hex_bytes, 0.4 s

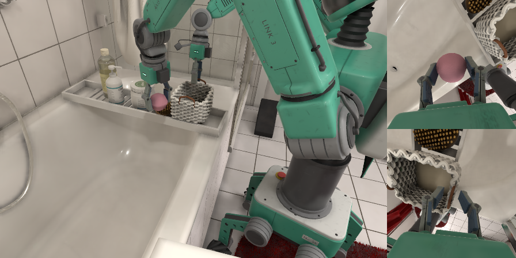R 27 414 904, -6 98 -21, 29 22 93, 34. L -93 390 674, 3 100 7, 73 -7 68, 56. Base. Camera 1134, 3 59 81, 100 -4 0

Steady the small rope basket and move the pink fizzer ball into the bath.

7E08044E2809804800B47863555BDA80E82F8098DA800800800
